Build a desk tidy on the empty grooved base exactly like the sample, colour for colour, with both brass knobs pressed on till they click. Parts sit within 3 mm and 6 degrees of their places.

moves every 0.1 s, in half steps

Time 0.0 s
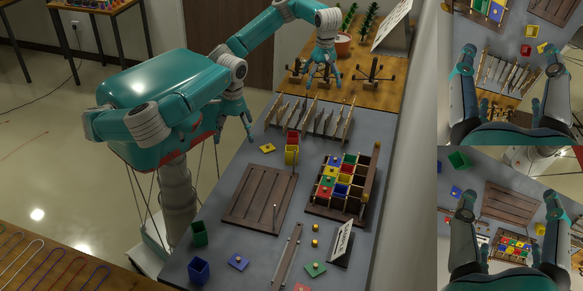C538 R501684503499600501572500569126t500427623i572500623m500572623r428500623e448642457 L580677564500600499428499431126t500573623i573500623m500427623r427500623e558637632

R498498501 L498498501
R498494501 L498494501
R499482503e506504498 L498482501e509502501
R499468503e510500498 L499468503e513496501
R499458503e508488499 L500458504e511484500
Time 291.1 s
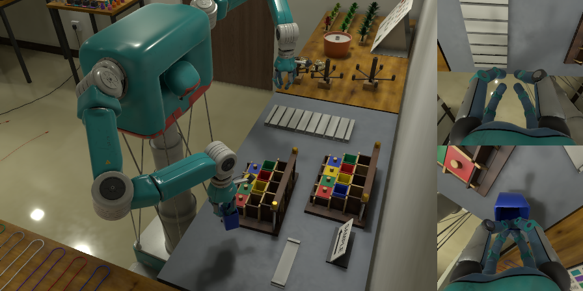C538 R492722455500600504452504412001t500494621i507500622m500508622r493500622e431665418 L554702598500600500539500408023t500518623i518500623m500482623r482500623e536618661

R555466597502558499500
R554474596502556496500
R553482594502556496500t500526479i464500461
R544496576501546497500
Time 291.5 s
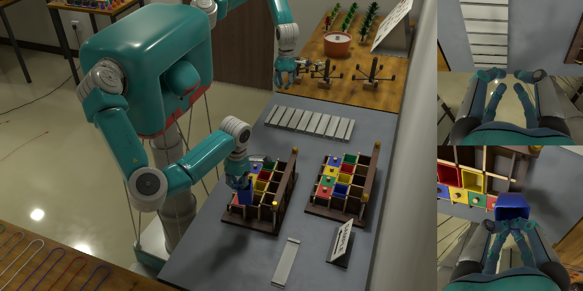C538 R506716478503600506417506445001t500494621i507500622m500508622r493500622e449671429 L554702598500600500539500408023t500518623i518500623m500482623r482500623e536618661

R531510556501534497500
R516514532502520499500
R506512513502508499500
R502506503
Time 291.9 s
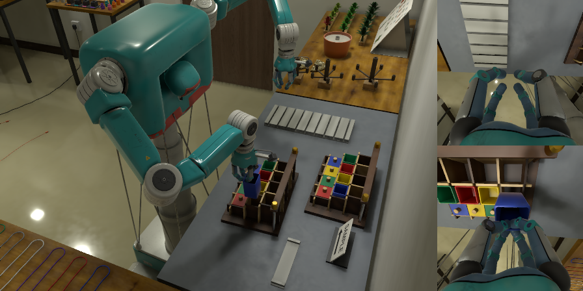C538 R510718486504600506409506459001t500494621i507500622m500508622r493500622e454675435 L554702598500600500539500408023t500518623i518500623m500482623r482500623e536618661

hold
R498498501
hold
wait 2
R500500500498500501500
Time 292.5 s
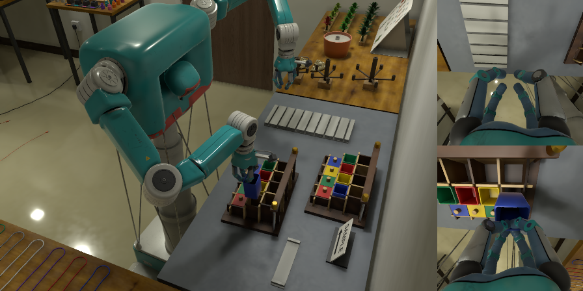C538 R510719486505600506409507459001t500494621i507500622m500508622r493500622e454675436 L554702598500600500539500408023t500518623i518500623m500482623r482500623e536618661

R502504499i463500460r536500464
R503506498499498503500
R503506498499498503500
R503506498
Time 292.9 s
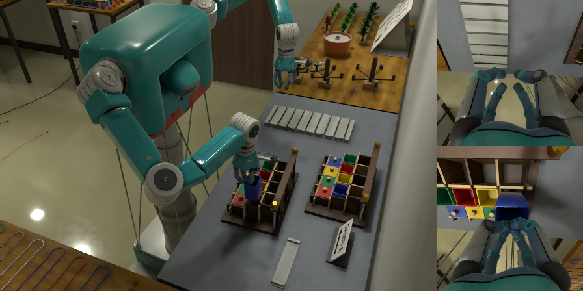C538 R511721486503600506409505459001t500494621i507500622m500508622r493500622e455675436 L554702598500600500539500408023t500518623i518500623m500482623r482500623e536618661

R503506498
R503508498
R504508500
R503508501
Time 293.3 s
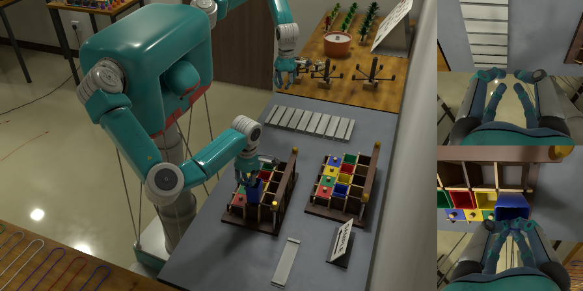C538 R512723485503600506409505459001t500494621i507500622m500508622r493500622e455676437 L554702598500600500539500408023t500518623i518500623m500482623r482500623e536618661

R502508499
R499506498
R497506499
R496504498
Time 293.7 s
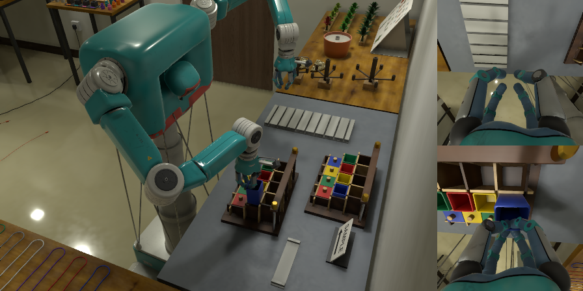C538 R512725485503600506409505459001t500494621i507500622m500508622r493500622e455676437 L554702598500600500539500408023t500518623i518500623m500482623r482500623e536618661

R497500495i463500459r536500465
R496502498498500501500
R498504501497500502500
R500506504493500504500
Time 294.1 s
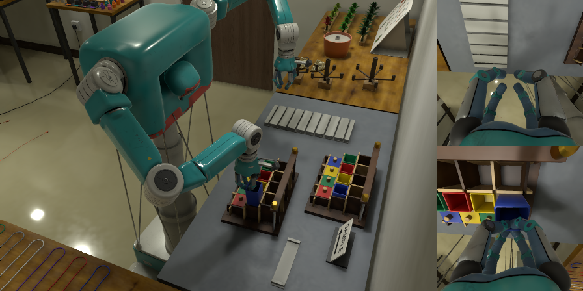C538 R512726485502600505409504458001t500494621i507500622m500508622r493500622e455676437 L554702598500600500539500408023t500518623i518500623m500482623r482500623e536618661

R502506506493500504500
R502506506493500504500
R502506503495500503500
R502504503497500502500
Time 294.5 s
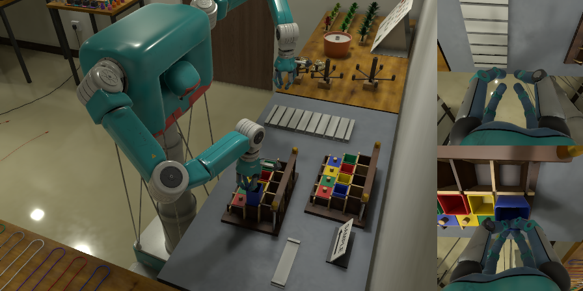C538 R513728486499600500409499458001t500494621i507500622m500508622r493500622e458676440 L554702598500600500539500408023t500518623i518500623m500482623r482500623e536618661

R499500503
hold
Rt500525480i463500458m500462460
hold
R498500501
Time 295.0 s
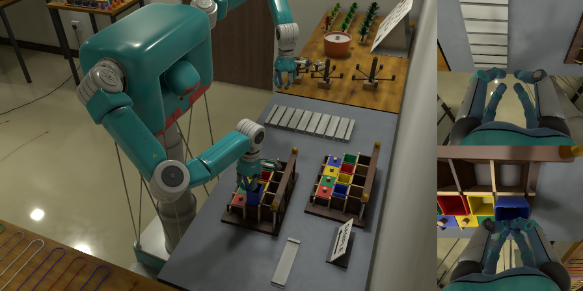C538 R513728486498600499409498458001t500494621i507500622m500508622r493500622e458677440 L554702598500600500539500408023t500518623i518500623m500482623r482500623e536618661

R498506501
R498516501
R498522501
R500526500
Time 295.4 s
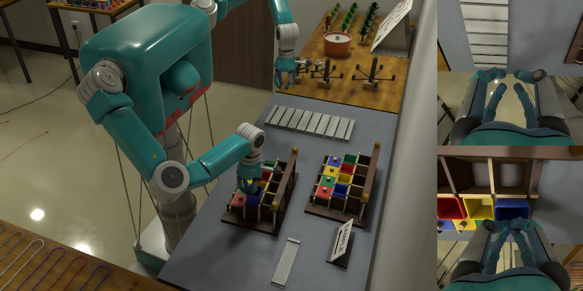C538 R513733486498600499409498458001t500494621i507500622m500508622r493500622e458678441 L554702598500600500539500408023t500518623i518500623m500482623r482500623e536618661

R500528500
R498524501
R498518501
R498512501
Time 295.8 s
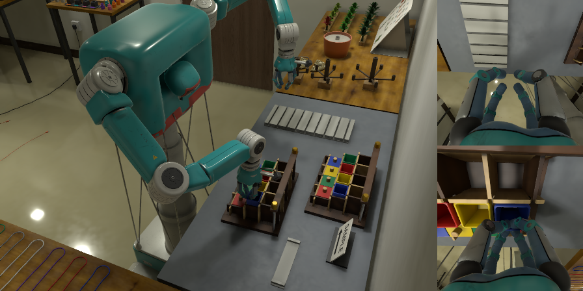C538 R513738486498600499409498458001t500494621i507500622m500508622r493500622e457680442 L554702598500600500539500408023t500518623i518500623m500482623r482500623e536618661

R498506501t500520486i468501470m500468472r530501476
Rt500507496i487500492m500487493r511500494
Rt500499500i501500500m500501500r499500500
Rt500498500i502500500m500502500r498500500
